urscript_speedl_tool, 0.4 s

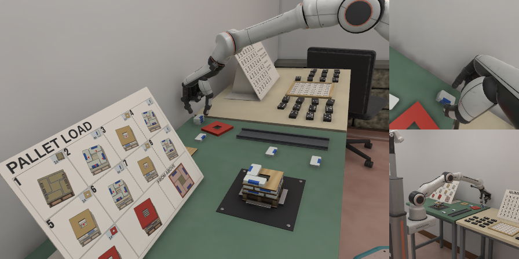R -24 427 1105, -1 100 0, -90 -1 44, 28, tips 21 32 176, 22 101 178, 9 61 105, -14 57 93, -30 55 85. Base. Camera 483, -4 42 91, 100 9 0

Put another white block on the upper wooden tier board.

speedl(in_tool([-0.001, -0.002, 0.037, 0.00, 0.00, -0.04]), a=5)
rq_move(222)
set_thumb([0.000, 0.013, 0.000])
set_index([0.001, -0.014, 0.000])
set_middle([0.000, 0.000, 0.000])
set_ring([0.000, 0.000, 0.000])
set_little([0.000, 0.000, 0.000])
set_base([0.000, 0.000, 0.000])
